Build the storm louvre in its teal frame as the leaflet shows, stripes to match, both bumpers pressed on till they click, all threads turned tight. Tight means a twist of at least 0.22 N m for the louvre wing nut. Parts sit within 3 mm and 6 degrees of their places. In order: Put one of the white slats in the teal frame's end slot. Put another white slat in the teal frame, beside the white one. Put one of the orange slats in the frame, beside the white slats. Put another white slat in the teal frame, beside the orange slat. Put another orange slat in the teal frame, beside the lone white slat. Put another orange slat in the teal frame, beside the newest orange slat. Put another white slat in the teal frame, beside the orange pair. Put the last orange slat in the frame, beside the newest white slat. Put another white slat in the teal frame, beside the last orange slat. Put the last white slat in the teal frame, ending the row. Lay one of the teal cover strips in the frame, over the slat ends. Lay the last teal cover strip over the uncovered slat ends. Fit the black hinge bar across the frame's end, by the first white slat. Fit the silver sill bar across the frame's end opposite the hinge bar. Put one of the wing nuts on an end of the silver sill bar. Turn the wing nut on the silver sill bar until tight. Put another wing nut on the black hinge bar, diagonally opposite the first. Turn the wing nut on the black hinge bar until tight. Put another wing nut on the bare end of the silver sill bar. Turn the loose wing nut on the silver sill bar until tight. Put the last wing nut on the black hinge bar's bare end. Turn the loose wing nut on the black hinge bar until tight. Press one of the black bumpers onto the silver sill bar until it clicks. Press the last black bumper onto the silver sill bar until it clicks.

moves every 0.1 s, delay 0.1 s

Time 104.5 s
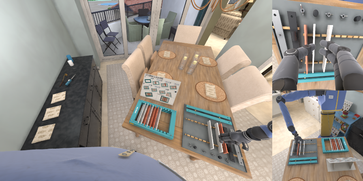C549 R687719291491600503407491537012t500482677i515517678m485516678e694570201

R514517495
R504514498
R499507499
hold
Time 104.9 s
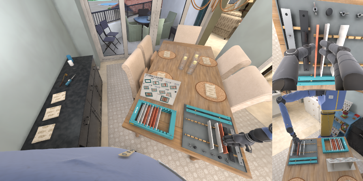C549 R695725289495600501407495537012t500482677i515517678m485516678e694572203

hold
hold
hold
hold
R498506500500500499500
